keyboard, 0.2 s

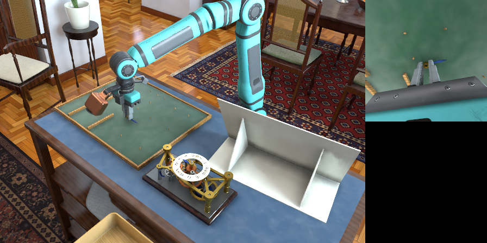R -195 784 1047, 1 100 -1, 76 -1 -64, 14. Base. Camera 820, 2 61 79, 100 -3 0

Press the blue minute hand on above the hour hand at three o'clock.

> d10 r33 s13 e4 x14
